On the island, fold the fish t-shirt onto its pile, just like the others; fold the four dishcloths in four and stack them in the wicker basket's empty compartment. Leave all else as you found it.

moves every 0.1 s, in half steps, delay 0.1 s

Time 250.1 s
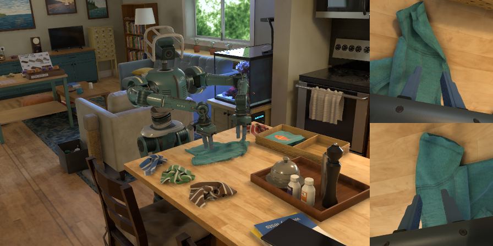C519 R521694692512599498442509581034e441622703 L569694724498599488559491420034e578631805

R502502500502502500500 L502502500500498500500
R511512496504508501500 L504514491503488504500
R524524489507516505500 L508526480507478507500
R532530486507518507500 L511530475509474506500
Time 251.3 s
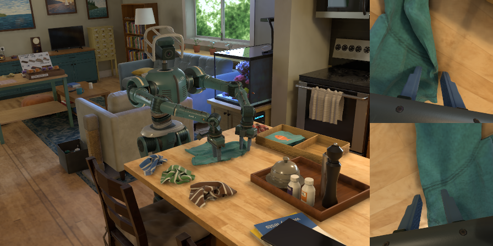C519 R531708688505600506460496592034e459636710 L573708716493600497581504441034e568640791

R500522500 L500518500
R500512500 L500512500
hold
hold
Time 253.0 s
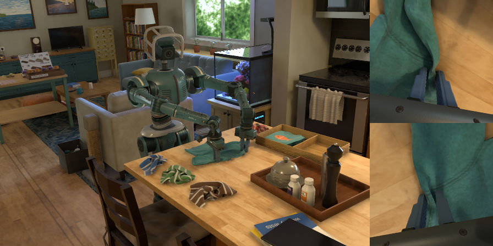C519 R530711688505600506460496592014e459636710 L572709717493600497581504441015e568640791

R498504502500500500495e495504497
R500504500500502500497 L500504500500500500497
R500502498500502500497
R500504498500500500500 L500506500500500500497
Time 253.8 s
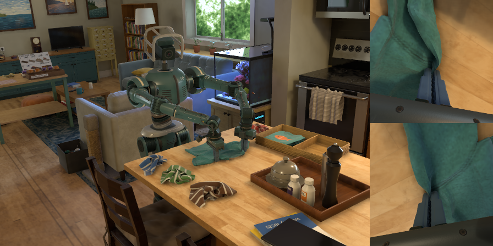C519 R530710689505600506461497592003e458636709 L572709717493600496581503441003e568640792

R493450504499494494500 L494454511494512501500
R489436506498494492504 L493440514494514501500
R489436506501492494500e467460488 L490440512494516501500
R489438504501492494500e471462489 L492442512494516501500
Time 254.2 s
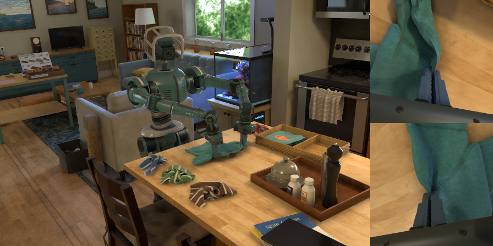C519 R528700690510599505457499590003e451628706 L570699720492599493575501434003e574634798

R489438506501492494500e470464492 L493442514494514503500
R484438513501492494500 L487440519494510503500
R480440520503494495500 L482442524496508503500
R478442523504494497500 L483440526497508505500
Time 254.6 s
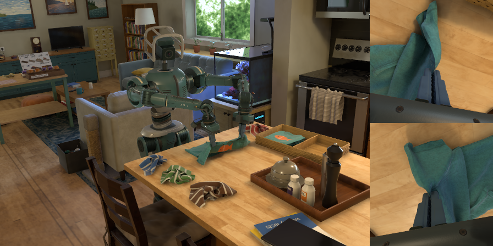C519 R525686692514599507451501587003e444621704 L567686723490599489568499427003e577628804

R478442525504492497500 L483442526497508505500e514472528
R480440524503492495500 L483442526497508505500e511472526
R478442523503492495500 L483442526497506505500e509472525
R478444523503492495500 L483442526497506505500
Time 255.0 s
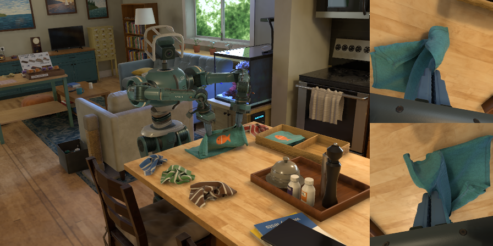C519 R520673697517598510447500585003e436615703 L563673729485598487564500423003e580622810

R478442523503492495500 L483440526497508505500
R478442525504494497500e474474503 L482442524497508505500
R478442525504494497500e474472505 L481444526499506504500
R479444527503496495500e473476505 L481442528499504504500
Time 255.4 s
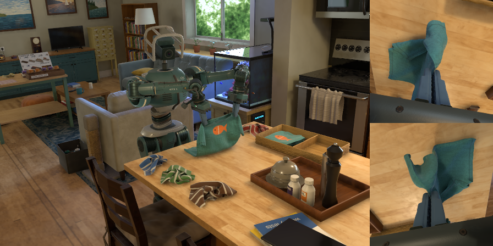C519 R516660703519597513442500582003e430609703 L559660734481597486560500420003e581618815

R477446527503498495500 L481444528496502503500
R477446527 L479446529497500505500
R477446529504500497500 L479446529497500505500e502476522
R477448529503500495500 L479448529497500505500e500474520
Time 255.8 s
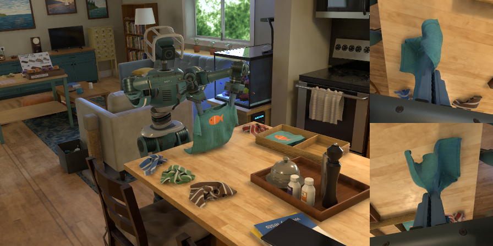C519 R511647709522596516441501581003e424605704 L554647741478596483559500419003e582614821

R477446527503500495500 L479446529499500504500
R477446527504500497500 L479446529499500504500
R477446529504500497500 L479446529497500505500
R477448529504498497500e480478510 L479446529497500505500
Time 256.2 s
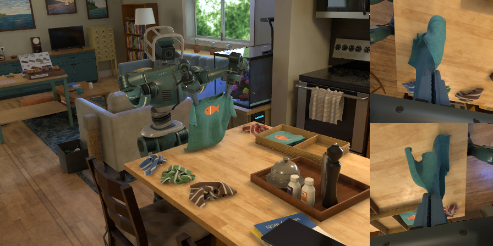C519 R506635715526595518442500581003e419601706 L550635747475595481559500419003e582609825

R476448531503498495500 L478446531497502505500
R470448536 L471448538
R466452543502500498500 L466452545498500502500
R462452546 L465452550e496476529
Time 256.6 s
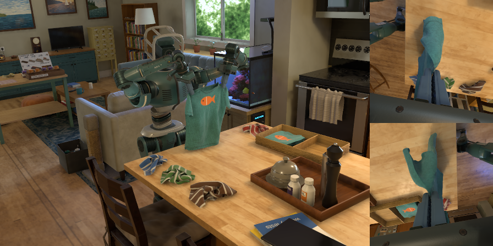C519 R500624723528594520441501581003e413597708 L544624755472594479559500419003e582605829

R460452547502500500500 L465450550498500502500
R460452547504500497500e472480516 L465450548498500502500
R465456541 L470456543
R480474524 L483474526500500502500
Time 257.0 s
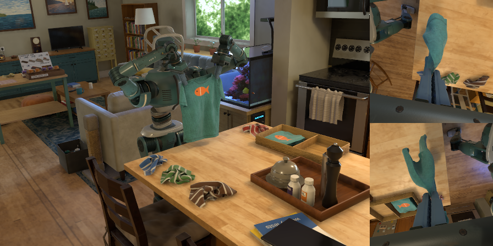C519 R492613733531593521441501581003e407593711 L536613765471593478559499419003e580600835

hold
hold
R500500498 L502502498
R498500500
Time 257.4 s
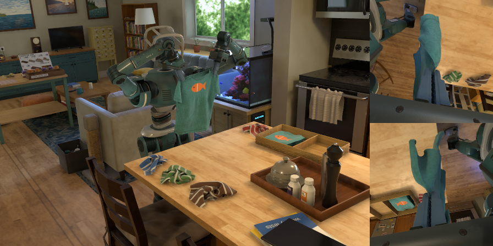C519 R491611735530593522441500581003e407593712 L534611767470593478559500419003e580600835

hold
hold
hold
hold
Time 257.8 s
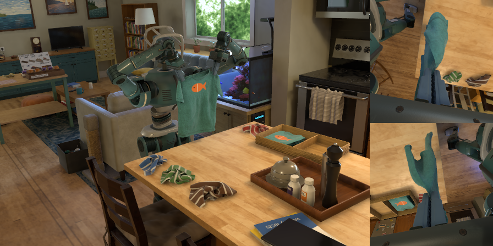C519 R491611735531593522441500581003e407593712 L534611767470593478559500419003e580600835

hold
hold
hold
hold
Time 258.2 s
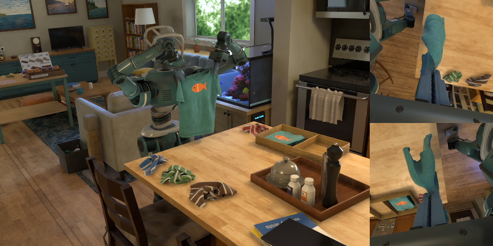C519 R491611735531593522441500581003e407593712 L534611767470593478559500419003e580600835

hold
hold
hold
hold
